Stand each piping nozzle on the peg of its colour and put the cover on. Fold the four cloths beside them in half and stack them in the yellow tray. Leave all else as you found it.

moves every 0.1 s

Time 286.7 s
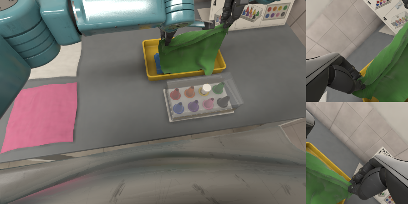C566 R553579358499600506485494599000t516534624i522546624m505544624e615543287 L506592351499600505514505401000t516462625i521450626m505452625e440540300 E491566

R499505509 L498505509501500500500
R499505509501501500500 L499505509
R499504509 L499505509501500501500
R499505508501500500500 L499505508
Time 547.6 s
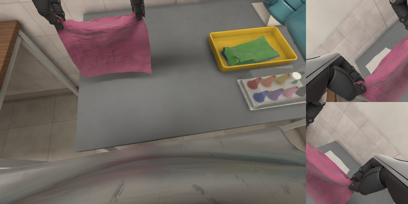C566 R486557337499600505481495598000t517540625i522551626m505549625e560535319 L439557330499600505511505401000t515471624i520456623m505459622e380536275 E491566

hold
hold
hold
hold
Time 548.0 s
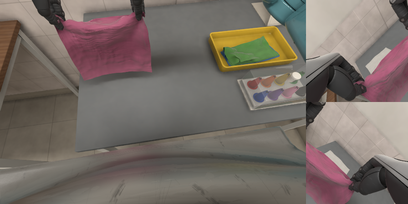C566 R486557337499600505481495598000t517540625i522551626m505549625e560535319 L439557330499600505511505401000t515471624i520456623m505459622e380536275 E491566

hold
hold
hold
hold
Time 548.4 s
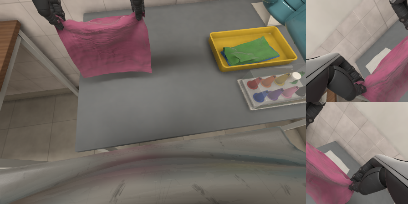C566 R486557337499600505481495598000t517540625i522551626m505549625e560535319 L439557330499600505511505401000t515471624i520456623m505459622e380536275 E491566

hold
hold
hold
hold
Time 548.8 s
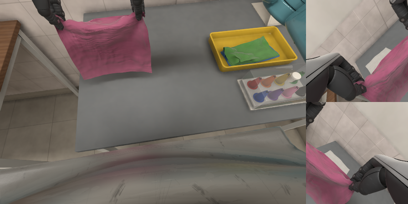C566 R486557337499600505481495598000t517540625i522551626m505549625e560535319 L439557330499600505511505401000t515471624i520456623m505459622e380536275 E491566

hold
hold
hold
R504500506501500500500e507494499 L504500506501500500500
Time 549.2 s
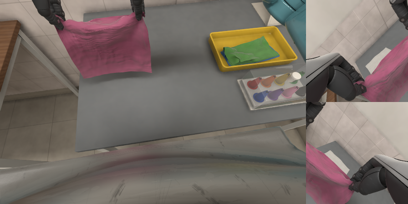C566 R486557337499600505481495598000t517540625i522551626m505549625e560535319 L439557330499600505511505401000t515471624i520456623m505459622e380536275 E491566

R508500512e514489499 L508500512
R513500518e518492498 L513501518
R516501523 L515501523
R516500525 L515500525
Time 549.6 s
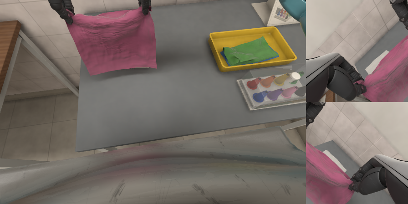C566 R491558345499600506482494598000t517540625i522551626m505549625e566532318 L444558338499600505511505401000t515471624i520456623m505459622e385536281 E491566

R517501525501499500500 L515500524501500500500
R517500524 L516500524
R517500524501500501500 L516500524
R516500525 L516501525501500500500
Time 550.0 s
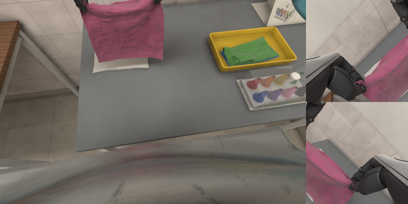C566 R498558355498600506481493598000t517540625i522551626m505549625e573533317 L451558348499600506511506401000t515471624i520456623m505459622e393535287 E491566

R516500525 L516501525
R517500525501500500500 L516500524
R517501524 L516500524502500500500
R517501524 L516500524
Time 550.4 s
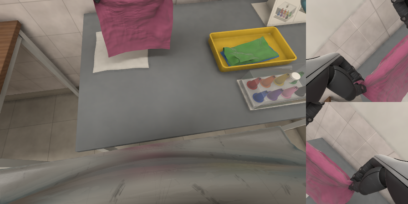C566 R505558366498600507481493598000t517540625i522551626m505549625e577534316 L457558359499600507511507401000t515471624i520456623m505459622e402535293 E491566

R516500524501500500500 L515500524
R515500522 L514500522
R513500519 L512500519
R510500514 L509500514
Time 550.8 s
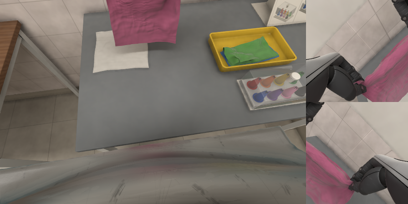C566 R511558376498600508481492598000t517540625i522551626m505549625e579534315 L463558368499600507511507401000t515471624i520456623m505459622e412533297 E491566

R506500510 L506500509
R503500505 L503500505501500500500
hold
hold
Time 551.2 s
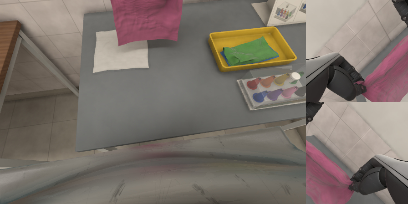C566 R513558378498600508481492598000t517540625i522551626m505549625e579534315 L465558371499600508511508401000t515470624i520456623m505459622e414533298 E491566

hold
hold
hold
B500499500
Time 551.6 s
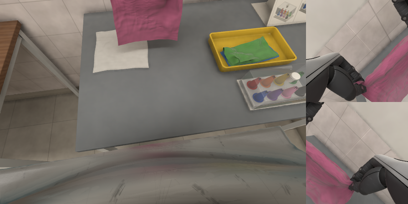C566 R513558378498600508481492598000t517540625i522551626m505549625e579534315 L465558371499600508511508401000t515470624i520456623m505459622e414533298 E491566

B500494500
B500486500
B500477500
B500468500
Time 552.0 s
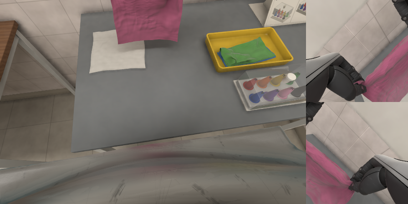C566 R513558378498600508481492598000t517540625i522551626m505549625e579534315 L465558371499600508511508401000t515470624i520456623m505459622e415533298 E491566

B500461500
B500454500
B499448500
B499443500
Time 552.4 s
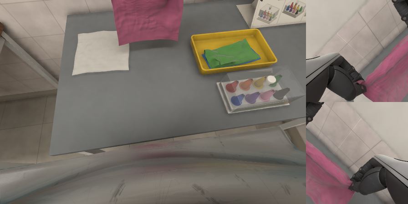C566 R513558378498600508481492598000t517540625i522551626m505549625e579534315 L465558371499600508511508401000t515470624i520456623m505459622e415533298 E491566

B500439500
B500435500
B500433500
B499432500
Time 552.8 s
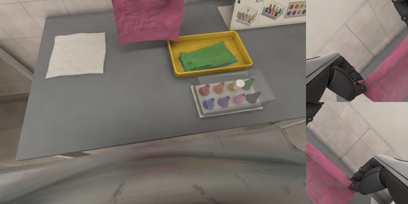C566 R513558378498600508481492598000t517540625i522551626m505549625e579534315 L465558371499600508511508401000t515470624i520456623m505459622e414533297 E491566

B499433500
B500434500
B500436500
B500440500
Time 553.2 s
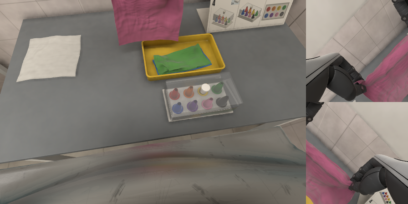C566 R513558378498600508481492598000t517540625i522551626m505549625e579534315 L465558371499600508511508401000t515470624i520456623m505459622e414533297 E491566

B500445500
B499450500
B499456500
B500464500
